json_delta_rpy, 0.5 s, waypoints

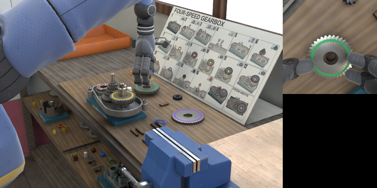R 763 -85 64, 0 0 -100, -93 -38 0, 52, tips 0 -37 163, 15 38 168, -15 38 168. Base. Camera -299 -922 597, 71 58 -40, 62 -78 -2

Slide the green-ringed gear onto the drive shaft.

{"arm": {"position": {"x": -0.2, "y": -0.3, "z": 0.0}, "grip": 0.63, "thumb": {"thumb_x": 0.0, "thumb_y": -24.0, "thumb_z": 13.0}, "index": {"index_x": 0.0, "index_y": 20.0, "index_z": 10.0}, "middle": {"middle_x": 0.0, "middle_y": 21.0, "middle_z": 10.0}}, "base": {"forward": 0.0, "left": 0.1, "turn_left": 0.0}}
